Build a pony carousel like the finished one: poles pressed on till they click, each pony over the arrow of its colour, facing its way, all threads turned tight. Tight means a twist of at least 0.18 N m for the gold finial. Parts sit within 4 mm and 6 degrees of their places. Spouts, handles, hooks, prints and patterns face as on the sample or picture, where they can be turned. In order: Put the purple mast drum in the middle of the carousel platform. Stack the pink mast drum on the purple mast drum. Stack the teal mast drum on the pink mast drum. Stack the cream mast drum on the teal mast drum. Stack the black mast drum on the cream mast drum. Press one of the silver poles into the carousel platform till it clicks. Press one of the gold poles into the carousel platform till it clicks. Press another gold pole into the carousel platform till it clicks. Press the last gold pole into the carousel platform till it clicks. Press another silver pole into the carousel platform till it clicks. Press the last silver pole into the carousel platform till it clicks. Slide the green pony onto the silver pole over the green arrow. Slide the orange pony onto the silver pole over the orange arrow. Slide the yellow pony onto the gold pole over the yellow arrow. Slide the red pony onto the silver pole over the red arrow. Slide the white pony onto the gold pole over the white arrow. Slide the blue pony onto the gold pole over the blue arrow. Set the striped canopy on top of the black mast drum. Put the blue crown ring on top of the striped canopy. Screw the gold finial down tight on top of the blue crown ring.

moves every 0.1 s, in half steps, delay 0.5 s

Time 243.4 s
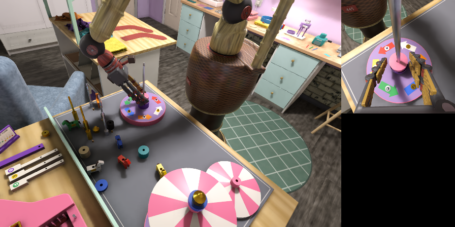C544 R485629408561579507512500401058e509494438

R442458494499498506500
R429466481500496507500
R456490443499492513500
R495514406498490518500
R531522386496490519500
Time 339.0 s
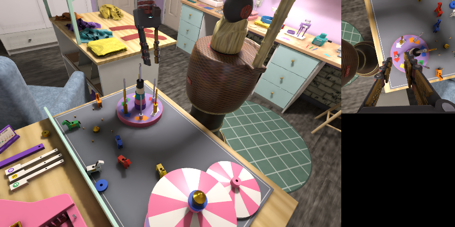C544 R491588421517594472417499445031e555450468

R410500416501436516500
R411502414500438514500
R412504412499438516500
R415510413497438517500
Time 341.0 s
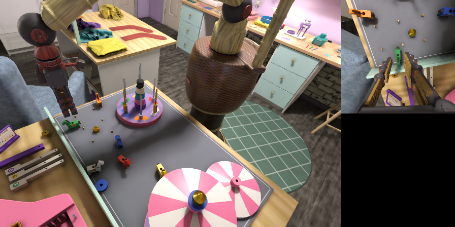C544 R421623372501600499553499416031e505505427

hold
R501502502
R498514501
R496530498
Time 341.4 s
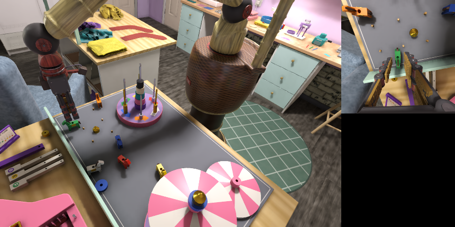C544 R421628372501600499553498416031e504507426

R499542498
R500544500
R502536503
R504524502499500503481
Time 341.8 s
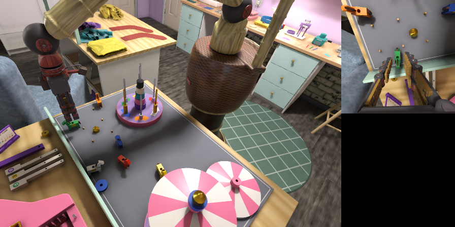C544 R421628372501600499553499416031e504507426

R504516502
R504510502
R502504503500500500500
R501500502
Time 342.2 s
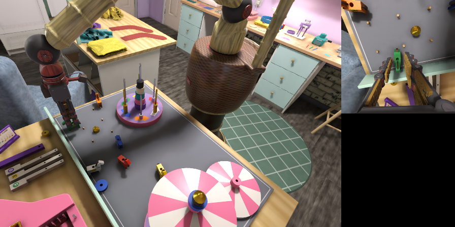C544 R420636371501600499553498416031e502514425

hold
hold
hold
hold
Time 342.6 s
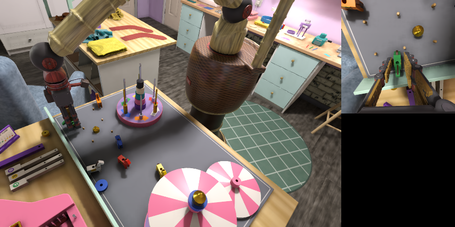C544 R420641371500600499553499416031e502516424

hold
R501474502
R502446503500500500493
R499412503500500500504
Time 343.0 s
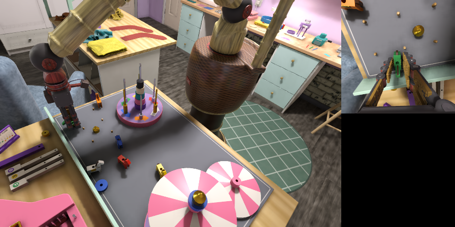C544 R420641371501600499554499416021e502516424

R503394505
R507382510500496500500
R518386519500492500500
R537398535500486500500
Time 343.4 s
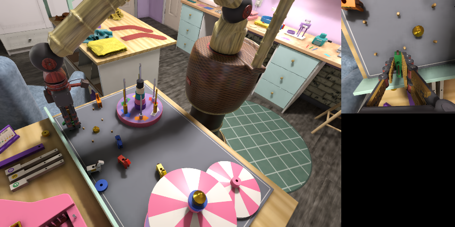C544 R420640371501600499554499416017e502515425

R554412550500478500500
R572440565502472499500
R582464577501468497500
R589488582501466497500
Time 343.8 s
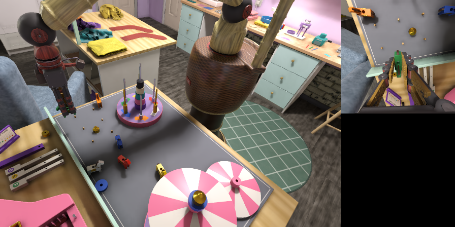C544 R421619372500600499555499416017e506501428

R589496582502464499500
R589502579502464499500
R584502576502466499500
R572504565502472499500
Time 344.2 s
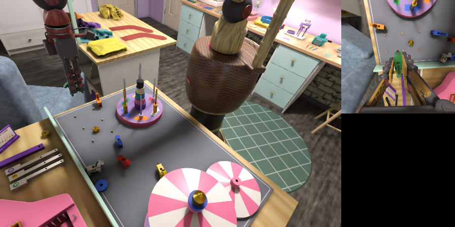C544 R432600382499600498567499425017e518481436

R557504553502478499500
R542506539502484499500
R531506527502488499500
R519506516
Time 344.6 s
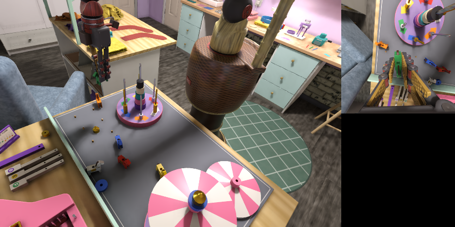C544 R450599399499600498584500445017e531467447

R511506509499496498500
R506504505
R503500505500500500500
hold
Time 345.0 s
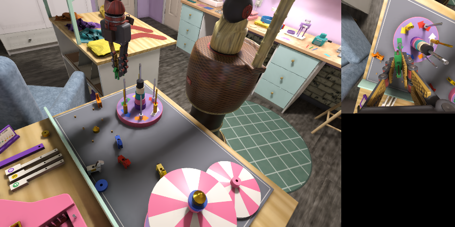C544 R463600411500600499592500460017e538461453

hold
R503508501
R503518501500502500500
R503522501
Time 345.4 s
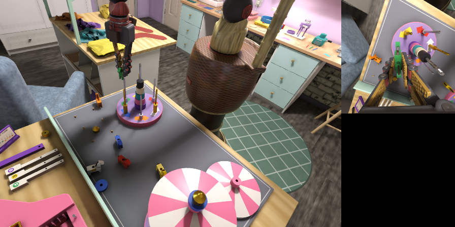C544 R465601413500600499593499464017e539461454

R501518502
R501518502
R504520502
R504532502
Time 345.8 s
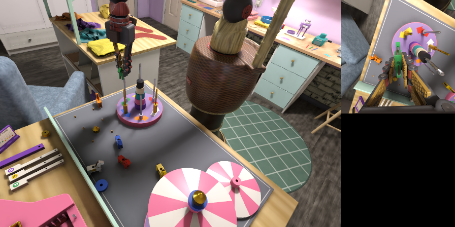C544 R465601413500600499593499464017e539461453

R501546502
R501564502
R504576502
R504572502
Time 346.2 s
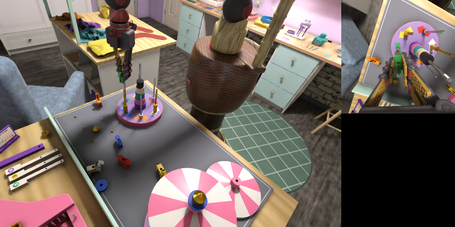C544 R465606412501600499593499463017e537463452

R504562502
R504546502
R504532502
R501520502
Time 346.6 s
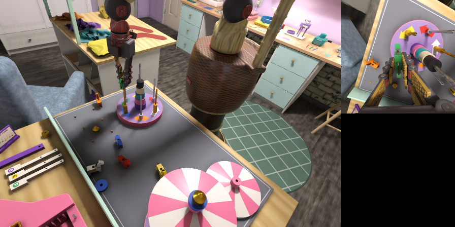C544 R465616412501600499593499463017e532468449

R502514503
hold
hold
R501500502500500500513
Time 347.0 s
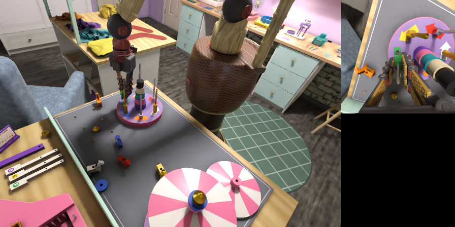C544 R465630412501600499593499463017e526475446

hold
hold
hold
hold
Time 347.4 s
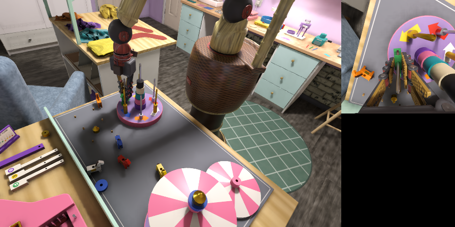C544 R465633412500600499593499463017e524477445

hold
hold
hold
R504496502
R502474503
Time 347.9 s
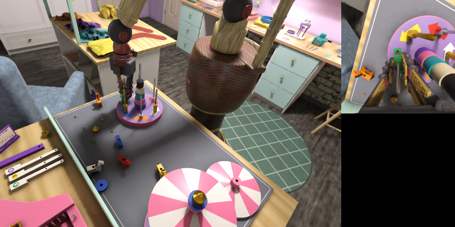C544 R465633412501600499593499463020e524477445

R501446502
R501414502
R502392503
R497378502500496500500
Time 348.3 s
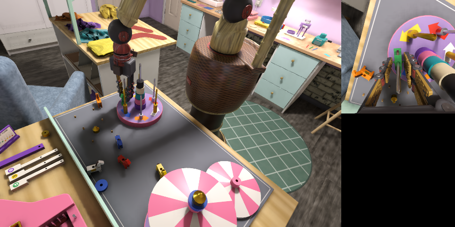C544 R465633412501600499593499463030e524477445

R490378502500490500500
R468382500500476500500
R446396499502460499500
R419432495502438499500
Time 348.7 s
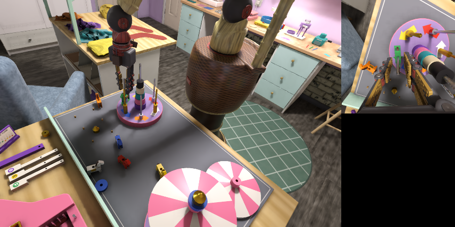C544 R465619412500600499593499463030e530471448

R402474492500422500500
R405524493500424500500
R422560496498436501500
R451582500498456501500
